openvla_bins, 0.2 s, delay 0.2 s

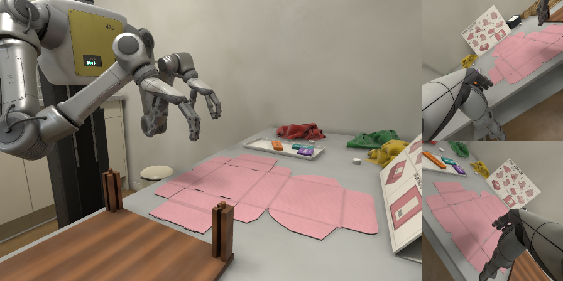R -101 -18 639, -3 99 17, 97 6 -22, 104, tips 9 -10 133, 25 112 135, 7 113 135, -11 113 131. L -38 -105 971, -1 97 24, -85 -13 50, 104, tips 9 10 133, 25 -112 135, 6 -113 135, -11 -113 131. Base. Camera 1037, 1 -97 -24

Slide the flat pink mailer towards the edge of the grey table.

148 147 96 131 125 139 255 128 128 128 128 128 128 128 128 128 128 128 128 128 128 128 128 128 128 255 128 128 128 128 128 128 128 128 128 128 128 128 128 128 128
